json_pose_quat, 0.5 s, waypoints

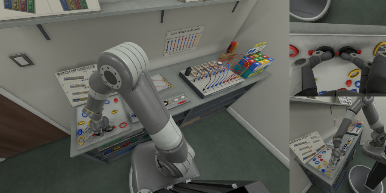R 357 368 841, -2 12 -99, -14 98 12, 25, tips 0 -29 158, 30 122 160, 0 19 160, -30 122 160. Base. Camera 13 139 1593, 61 -15 -78, -24 -97 0
{"arm": {"position": [0.357, 0.368, 0.841], "rotation": [0.006, 0.072, -0.996, -0.058], "gripper": 0.025, "thumb": [0.000, -0.029, 0.158], "index": [0.030, 0.122, 0.160], "middle": [0.000, 0.019, 0.160], "ring": [-0.030, 0.122, 0.160]}, "base": [0.000, 0.000, 0.000]}

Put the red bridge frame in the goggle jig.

{"arm": {"position": [0.357, 0.368, 0.840], "rotation": [0.007, 0.072, -0.996, -0.060], "gripper": 0.007, "thumb": [0.000, -0.023, 0.156], "index": [0.030, 0.118, 0.163], "middle": [0.000, 0.009, 0.157], "ring": [-0.030, 0.118, 0.163]}, "base": [0.000, 0.000, 0.001]}
